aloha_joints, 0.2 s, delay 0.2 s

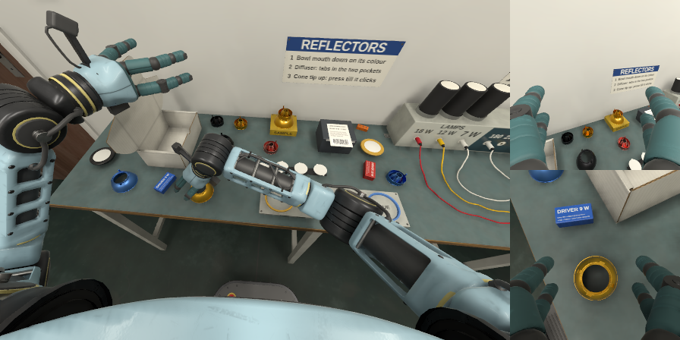R joints 50 -7 -69 86 37 -78 105, 419 209 877, 24 45 -86, 88 -47 0, 94, tips 19 -55 131, 19 55 131, -19 55 131, -19 -55 131. L joints 8 45 16 143 -125 55 -75, 493 221 1187, 89 -44 -7, -44 -90 4, 112, tips 19 66 131, 19 -66 131, -19 -66 131, -19 66 131. Torso joints 672. Base. Camera 125 7 1362, 58 4 -82, 7 -100 0
[0.147, 0.785, 0.274, 2.487, -2.174, 0.960, -1.302, 1.00, 0.019, 0.066, 0.131, 0.019, -0.066, 0.131, -0.019, -0.066, 0.131, -0.019, 0.066, 0.131, 0.867, -0.119, -1.203, 1.500, 0.651, -1.354, 1.839, 0.84, 0.019, -0.055, 0.131, 0.019, 0.055, 0.131, -0.019, 0.055, 0.131, -0.019, -0.055, 0.131, 0.672, 0.000, 0.000, 0.000]

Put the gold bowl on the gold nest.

[0.148, 0.785, 0.273, 2.487, -2.174, 0.960, -1.302, 1.00, 0.019, 0.066, 0.131, 0.019, -0.066, 0.131, -0.019, -0.066, 0.131, -0.019, 0.066, 0.131, 0.871, -0.128, -1.207, 1.424, 0.724, -1.290, 1.682, 0.84, 0.019, -0.055, 0.131, 0.019, 0.055, 0.131, -0.019, 0.055, 0.131, -0.019, -0.056, 0.131, 0.672, 0.000, 0.000, 0.000]
